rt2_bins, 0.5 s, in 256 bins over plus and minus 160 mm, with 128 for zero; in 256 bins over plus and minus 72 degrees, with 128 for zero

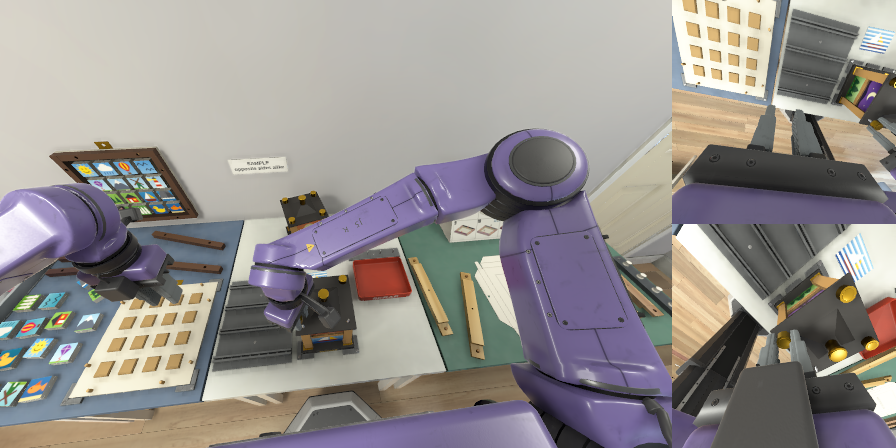R 313 53 208, 0 0 -100, 88 -47 0, 20. L 349 290 302, 0 0 -100, 1 -100 0, 26. Base. Camera 129 -9 704, 67 -8 -74, -11 -99 0

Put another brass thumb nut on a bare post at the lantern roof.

0 125 124 119 128 128 128 213 128 128 128 128 128 128 186 128 128 128
